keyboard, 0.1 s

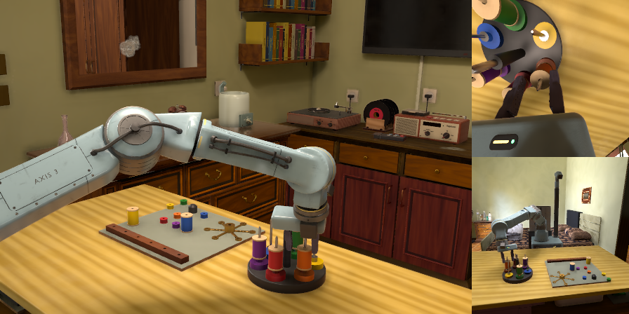R 162 436 971, 11 94 31, 96 -2 -28, 41. Base. Camera 527, 0 25 97, 100 -1 0

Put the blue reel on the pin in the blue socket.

> r2
